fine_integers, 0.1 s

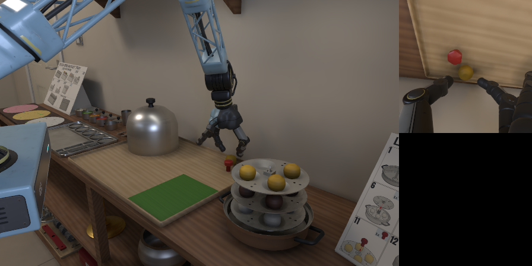R 749 345 890, 22 10 -97, -45 89 -1, 54, tips 0 -39 176, 30 125 157, 0 38 179, -30 124 157. Camera 260 -597 1328, 34 88 -34, 93 -37 -1
74855,34506,88958,-6746,28256,662,5364,0,-3942,17593,3034,12467,15699,0,3752,17868,-3034,12449,15723

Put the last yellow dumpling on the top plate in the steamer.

74891,34574,88234,-6730,28253,671,4739,0,-3592,17593,3034,12448,15730,0,3302,17768,-3034,12395,15684
